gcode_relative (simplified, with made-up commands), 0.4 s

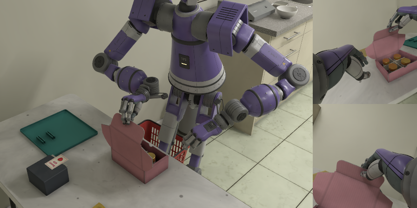R 447 -25 242, 76 15 -64, 66 -15 74, 0, tips 17 41 124, 27 54 126, 7 53 125, -10 43 56. L 364 207 174, 15 -43 -89, -92 27 -29, 25, tips 15 -27 124, 23 -67 125, 6 -67 125, -10 -40 66. Base. Camera 1358 671 1054, -72 -44 -54, -54 84 2

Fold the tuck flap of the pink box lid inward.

T1 G91 G1 X-19.9 Y4.1 Z-20.5 A-0.6 B-3.2 C-0.1 S0.0
T1 M100 (thumb) 0.6 -16.7 6.1
T1 M100 (index) 6.2 17.2 6.9
T1 M100 (middle) 1.8 11.7 5.1
T2 G91 G1 X4.1 Y-1.2 Z0.0 A0.0 B0.0 C0.0 S24.9
